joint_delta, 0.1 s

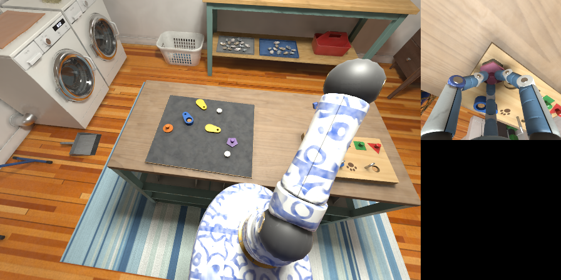R joints 15 48 -24 89 24 48 35, 506 -273 89, 1 0 -100, 10 -99 0, 15, tips 0 -14 146, 14 8 146, -14 8 146. Torso joints 543. Base. Camera 8 159 777, 52 6 -85, 12 -99 0

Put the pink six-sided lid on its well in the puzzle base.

R501502501500500498497485t500507497i491494495m510495495 B500500500
